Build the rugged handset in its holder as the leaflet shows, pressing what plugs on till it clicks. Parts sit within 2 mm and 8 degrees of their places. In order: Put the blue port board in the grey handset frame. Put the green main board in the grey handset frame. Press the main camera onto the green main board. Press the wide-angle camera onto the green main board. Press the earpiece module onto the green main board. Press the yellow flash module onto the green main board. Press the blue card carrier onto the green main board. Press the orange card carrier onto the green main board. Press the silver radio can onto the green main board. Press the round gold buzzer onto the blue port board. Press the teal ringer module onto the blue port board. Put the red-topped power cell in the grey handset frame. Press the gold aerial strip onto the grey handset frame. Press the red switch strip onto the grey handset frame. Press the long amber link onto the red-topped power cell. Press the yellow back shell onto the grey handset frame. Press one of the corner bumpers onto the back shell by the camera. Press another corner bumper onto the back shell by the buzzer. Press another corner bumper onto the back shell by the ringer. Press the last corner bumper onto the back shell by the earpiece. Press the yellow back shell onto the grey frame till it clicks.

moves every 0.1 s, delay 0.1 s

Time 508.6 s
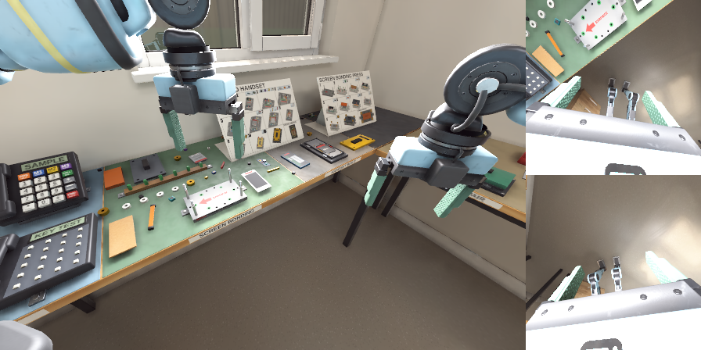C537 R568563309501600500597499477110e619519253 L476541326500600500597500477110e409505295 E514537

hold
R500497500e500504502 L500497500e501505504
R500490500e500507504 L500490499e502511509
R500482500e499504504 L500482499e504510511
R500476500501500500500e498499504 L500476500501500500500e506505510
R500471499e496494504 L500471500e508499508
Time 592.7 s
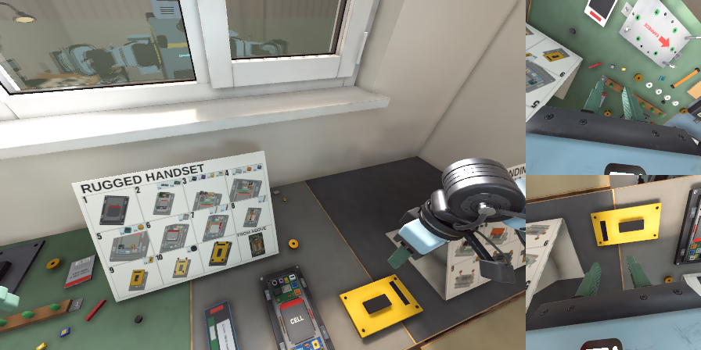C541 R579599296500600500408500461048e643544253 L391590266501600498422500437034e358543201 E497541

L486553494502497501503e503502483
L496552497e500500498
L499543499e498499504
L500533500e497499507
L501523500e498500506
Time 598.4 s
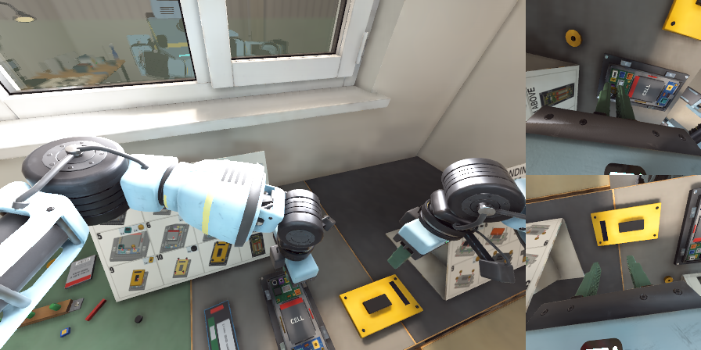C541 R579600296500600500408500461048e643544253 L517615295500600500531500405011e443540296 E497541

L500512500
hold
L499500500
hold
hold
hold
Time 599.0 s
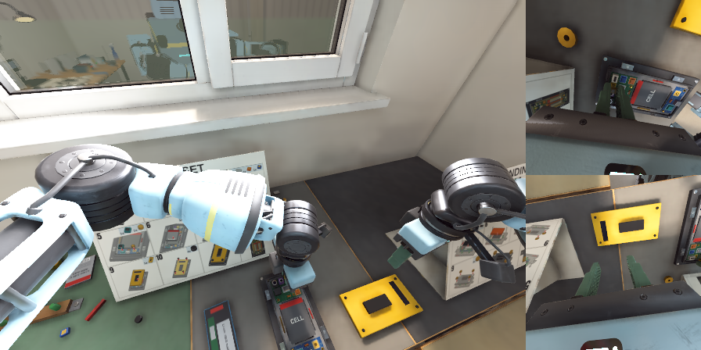C541 R579599296500600500408500461048e643544253 L517620295500600500531500405011e443544296 E497541

hold
L501503500
L501505501
L501506501
L500505501
L500504500
L500503500
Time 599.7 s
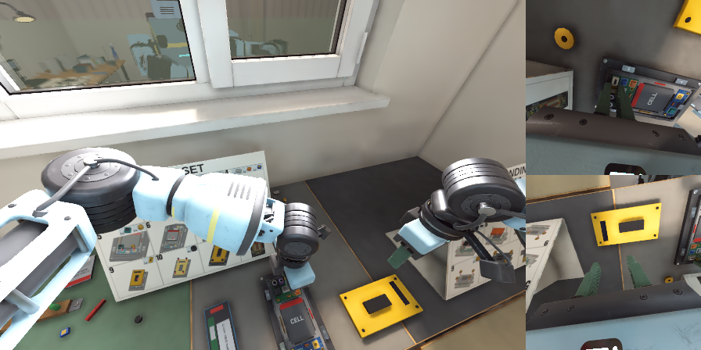C541 R579599296500600500408500461048e643544253 L517622295500600500531500405011e444545296 E497541

L500505500
L500507500
L500511500
L500515500
L500516500
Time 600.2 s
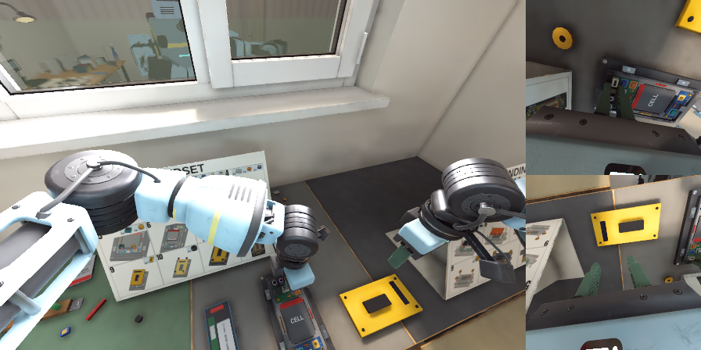C541 R579599296500600500408500461048e643544253 L518624295500600501531500405011e444546296 E497541

hold
hold
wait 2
L500509500
L500504500
L500500500
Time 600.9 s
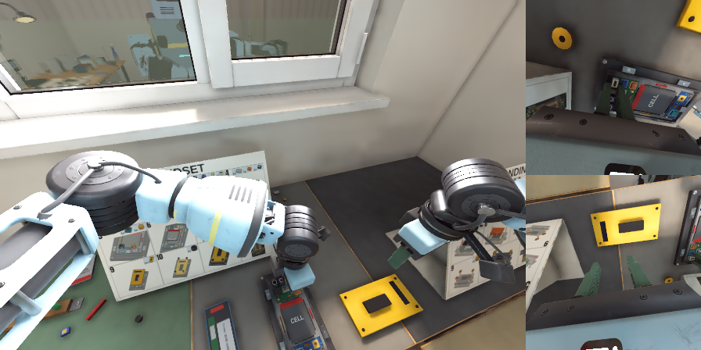C541 R579600296500600500408500461048e643544253 L518624295500600501531500405011e444546296 E497541

L500498500
hold
hold
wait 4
L500501500500500500510
L500502500500500500506
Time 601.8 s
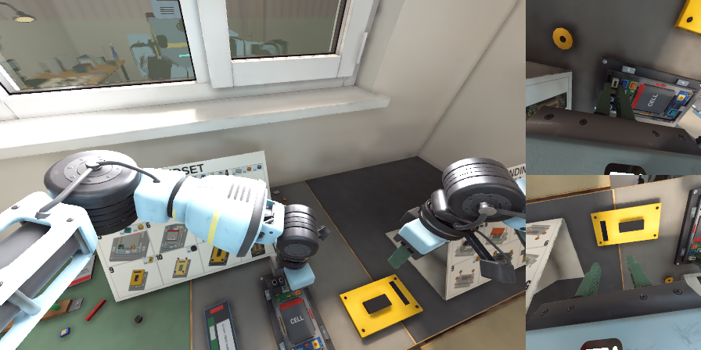C541 R579599296500600500408500461048e643544253 L518623295500600500531500405011e444546296 E497541

hold
L500500500
L500499500
L500493500
L499485500
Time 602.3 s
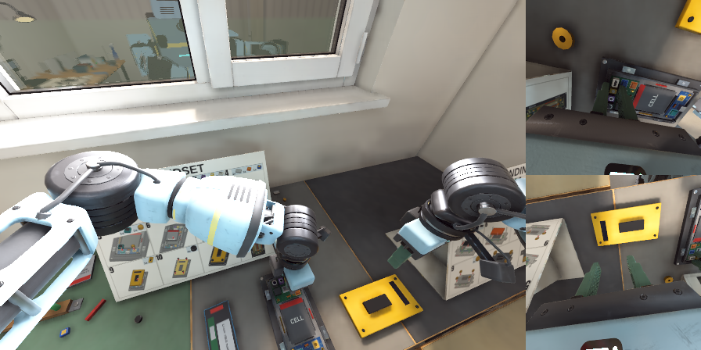C541 R579599296500600500408500461048e643544253 L518623295500600500531500405017e444546296 E497541

L497477500e496484500
L492473499500499500504e491480500
L476474496500493500500e474481499
L457479492499486500500e457484497
L444487490499480500500e445486493
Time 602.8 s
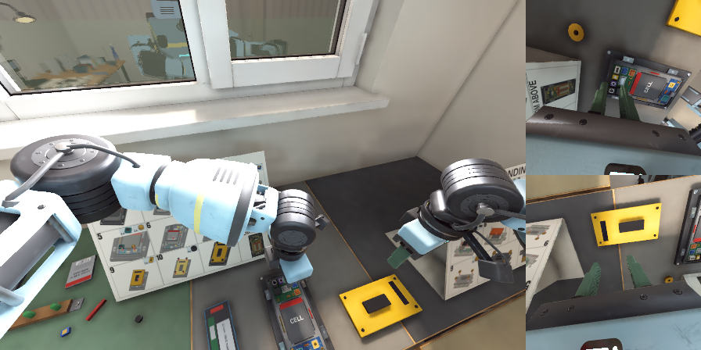C541 R579600296500600500408500461048e643545253 L512612294500600501535500406021e437539296 E497541

L439496488499475500504
L437499488499472501500
L436500488499472501500
L437500488500472500500e440497471
Re500498500 L437501488500472500504e439497464
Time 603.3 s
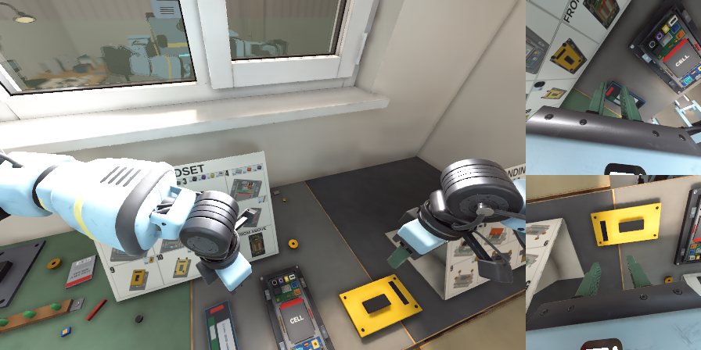C541 R579600296500600500408500461048e643545253 L481609288500600500573500431025e406535288 E497541

L437500488499472501500e441500457
L437500489499473501500e445502450
L437501489499472501500e446505442
L437500489500472501504e450508434
L437500488500473501500e458509429
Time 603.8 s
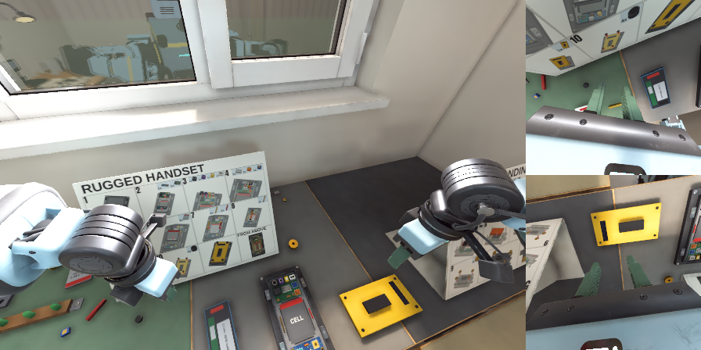C541 R579600296500600500408500461048e643544253 L447609281501600500597499477029e374535262 E497541

L436500488500472501500e466512424
L437500489500472501500e474514423
L437501489500472501504e484514426
L438502489499473501500e492514432
L442505489500475500500
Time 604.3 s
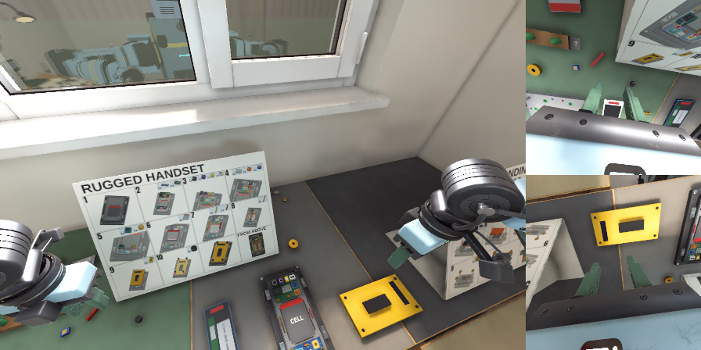C541 R579600296500600500408500461048e643544253 L413609275500600500596500529037e358542222 E497541

L456515492500483500500
L472524495500492501500
L487525498
L496521500500499501503
L500511500
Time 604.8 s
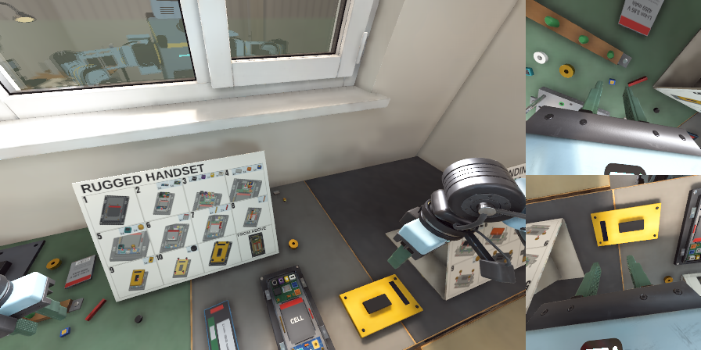C541 R579599296500600500408500461048e643544253 L393617270500600500585500553037e358546204 E497541

L501504500
hold
hold
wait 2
L502509497500499500485
L504518494
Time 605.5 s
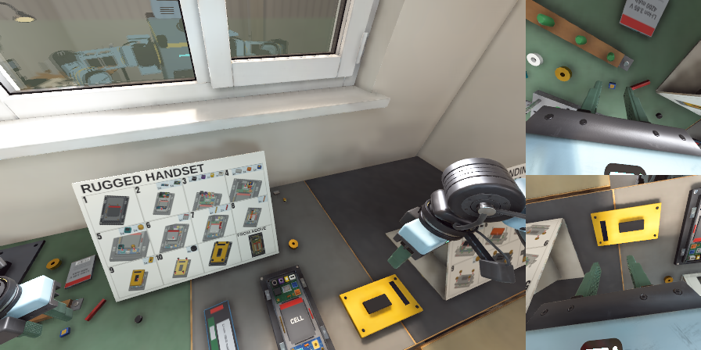C541 R579599296500600500408500461048e643544253 L393620271500600500584500554040e358545205 E497541

L503520494500499499500
L501516497
L500510499
L500504500500500500475
hold
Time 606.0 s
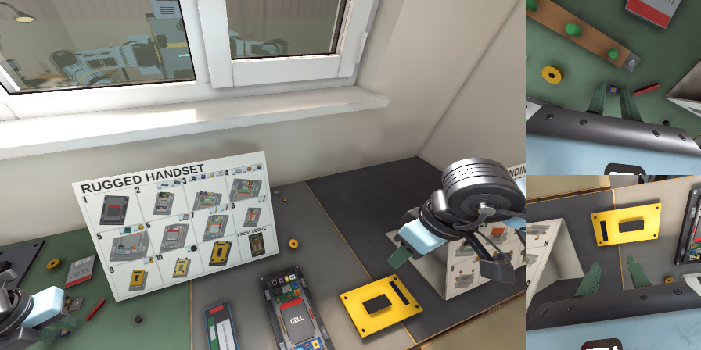C541 R579599296500600500408500461048e643544253 L394628269501600500583499555025e358545206 E497541

hold
hold
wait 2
R500486500 L500493500
R500471500500499501503 L499485500
R499455499498496505500 L499475500e502502490
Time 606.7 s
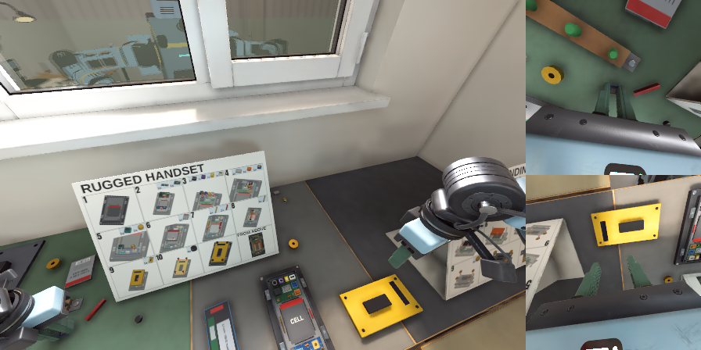C541 R579597296500600500408500461048e643543253 L394627269500600500583500555013e358545206 E497541

R497444498496491510500 L500467500500501500500e502504489
R495437499494487515500 L500454501500506500500e501502489
R493436501494484518503 L501444501499513500500e501501495
R483440508495483520500 L508439504499524501500
R472447518495483521500 L517441509500535501500
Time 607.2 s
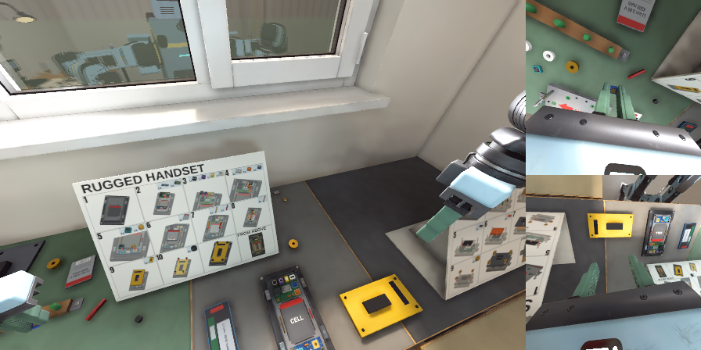C541 R577568296481598491419479446054e643537252 L394606269501600500588499547013e358547201 E497541

R460465529496483522500 L534456518500540500500
R451481538497484523504e473499544 L550472525499541500500
R447493542499485523500e469503544 L558488529499541500500
R447496543500486523500 L561497530500541499500
R446498542501488523500 L562500529500540499500e524474573
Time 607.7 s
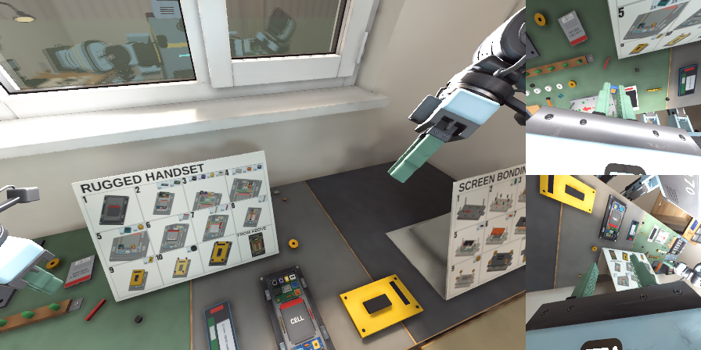C541 R556550311449582474454448428058e631535272 L413586279499600500598501478013e358537226 E497541

R446502542502489524503 L562501530500541499500e533478573
R448510541503489525500 L562501529500541499500e538482567
R452522537504490525500 L564502527500540499500e544488563
R464536527504492524500 L565501521501540499500e547492556
R475548517504494523503e486526506 L567501514501541499500e551495550
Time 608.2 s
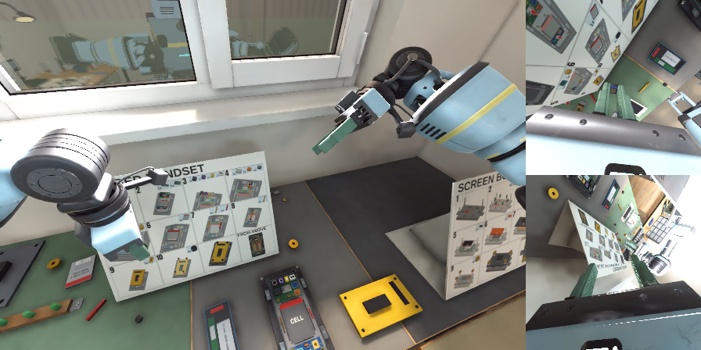C541 R528553332426555461497440420061e610545291 L446586294499600499556500417013e377526263 E497541

R483548510504495521500e484542501 L568500505500540499500e554497544
R486542508504497518500e487534500 L569500498500540499500e557498538
R483540509502498512500e476534502 L567501494500540499500e559500532
R482532512502499506500 L567500491501540499500e562502527
R481526509 L567500490501540499500e562501521
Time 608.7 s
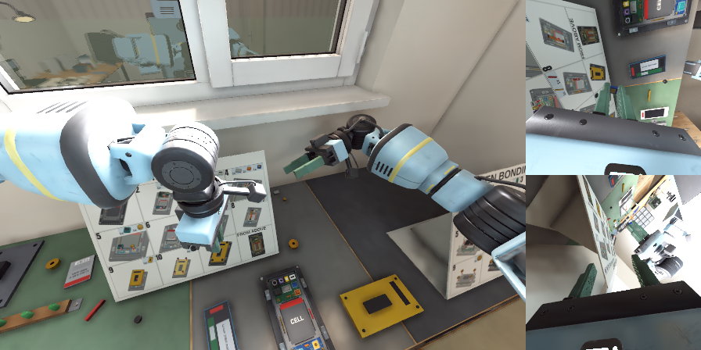C541 R518575339415529457524448418064e599563293 L482586297499600499483499401013e407524287 E497541

R485518508 L566503490500540499500e564505516
R491506505 L563511492500540499500e562511511
L556526492500540499500e555522508
L539543495501539499500e538530505
L520555497501535499500e521534503
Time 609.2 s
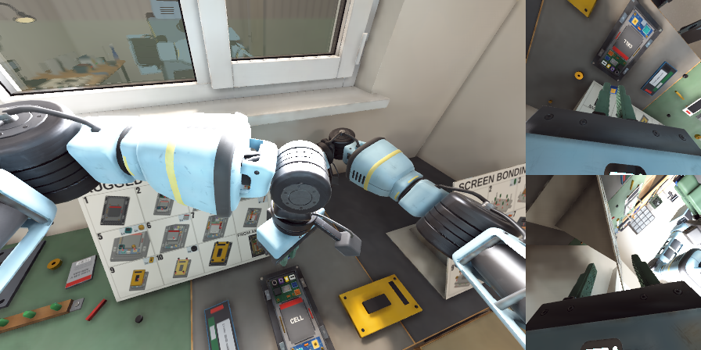C541 R511584342414527456526449418064e590567296 L516591292500600499420499440013e440529295 E497541

L506555499501521499500e510531501
L500549500500507500500e505527500
L499536501e502519500
L499527501
L500513501
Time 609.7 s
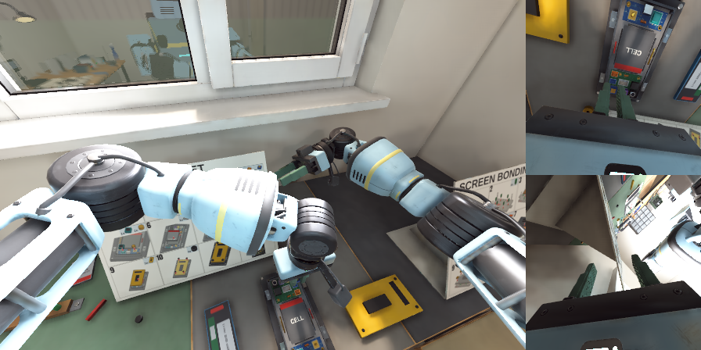C541 R511583342414527456526449418064e590567296 L522617291500600499405500470013e448544296 E497541

L500504500
hold
hold
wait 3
L500502501
L500505501500499500500
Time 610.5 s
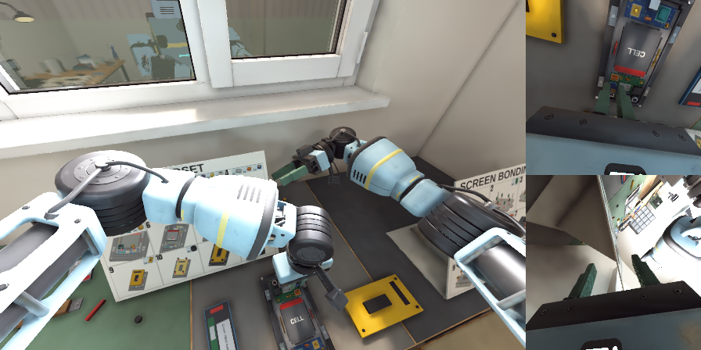C541 R511583342414527456526449418064e590567295 L522620291500600500405500469013e448546296 E497541

L500506500
L500505500
L500504500
L500504500
L500504500
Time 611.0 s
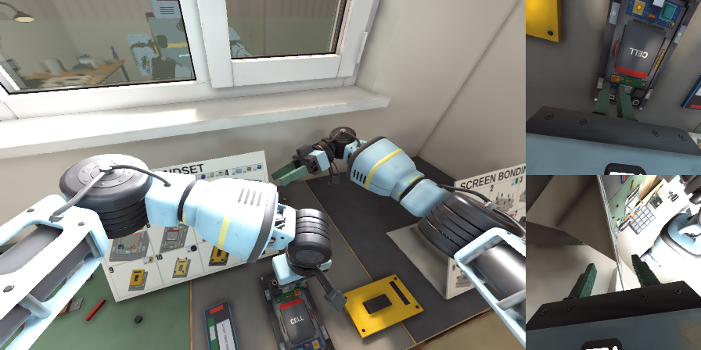C541 R511583342414527456526449418064e590567295 L522623292500600500405500468013e448548295 E497541

L500506500
L500511500
L500515500
L500515500
hold
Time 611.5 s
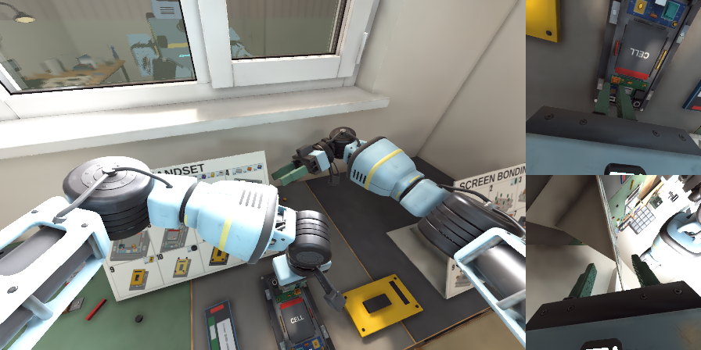C541 R511583342414527456526449418064e590567296 L522624292500600500405500468013e449549296 E497541

hold
hold
hold
L500509500
L500504500
L500501500
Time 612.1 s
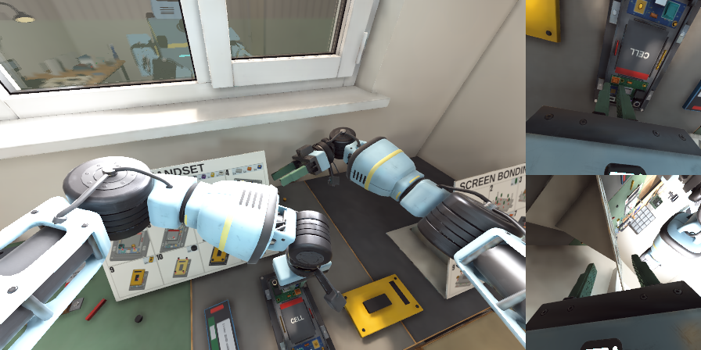C541 R511583342414527456526449418064e590567296 L522624292500600500405500469013e448548296 E497541

L500498500
hold
hold
hold
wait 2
R489504495500500500494 L500501500500500500504
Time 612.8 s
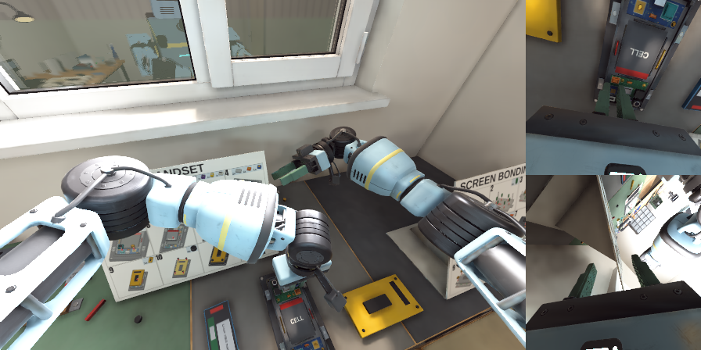C541 R511583342414527456526449418064e590567295 L522623292500600500405500469013e448548295 E497541

R478508489 L500502500500500500510
R472510486500500500494 L499501500500500500506
R472509486 L500499500
R475508488500500500494 L500493500
R480507490 L500488500
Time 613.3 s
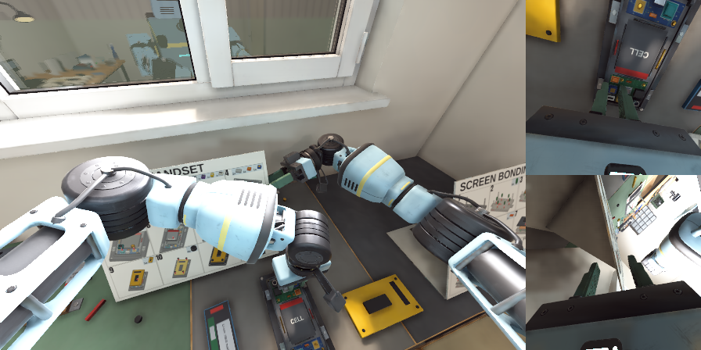C541 R501586336414527456526449418051e588571295 L522623292500600500405500468019e448548295 E497541

R489503494500500500494 L500490500
R496501498
R500500500500501500494
hold
R500500500500500500494
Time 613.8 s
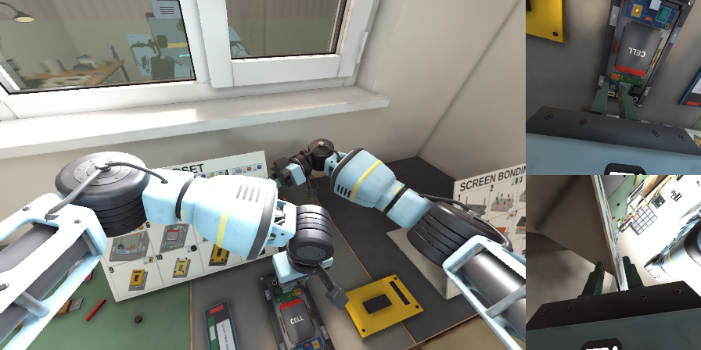C541 R495588334414527457526449418034e587572294 L522620292500600500405500469019e448547296 E497541

hold
R500500500500500500494
hold
R500501500500500500494
hold
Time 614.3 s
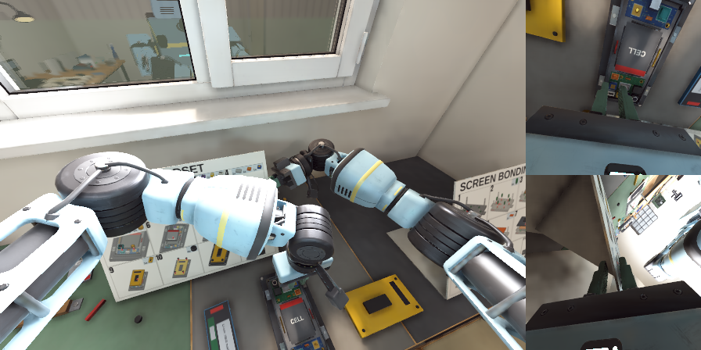C541 R495588334414527457525450418022e587572294 L522620292500600500405500469019e448547296 E497541

R500500500500500500494
hold
R500500501500500500497
hold
R500501501500500500497
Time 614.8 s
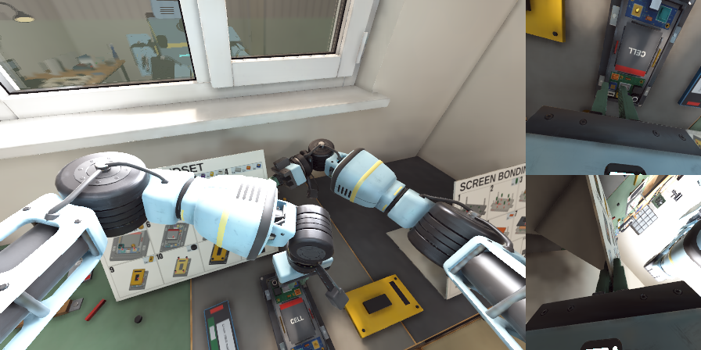C541 R495588334414527456526450418003e587572294 L522620292500600500405500469019e447547296 E497541

hold
R500501500
R500501500500501499504
hold
hold
